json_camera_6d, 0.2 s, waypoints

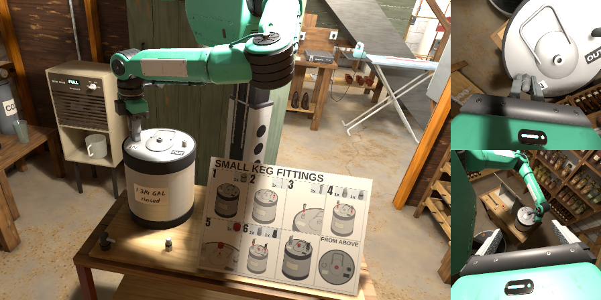R -220 -614 917, 25 93 -27, -65 -5 -76, 110. L -265 -42 870, -8 86 50, 60 44 -67, 18. Base. Camera 687, 8 -87 -49
{"right": {"position": [-0.220, -0.614, 0.917], "rotation": [0.722, -0.359, -0.592, -0.647, -0.047, -0.761], "gripper": 0.110}, "left": {"position": [-0.265, -0.042, 0.870], "rotation": [0.798, -0.245, 0.551, 0.598, 0.441, -0.670], "gripper": 0.018}, "base": [0.000, 0.000, 0.000]}

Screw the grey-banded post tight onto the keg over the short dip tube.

{"right": {"position": [-0.220, -0.613, 0.917], "rotation": [0.722, -0.359, -0.591, -0.647, -0.047, -0.761], "gripper": 0.110}, "left": {"position": [-0.265, -0.043, 0.870], "rotation": [0.808, -0.239, 0.539, 0.584, 0.445, -0.679], "gripper": 0.044}, "base": [0.000, 0.000, 0.000]}
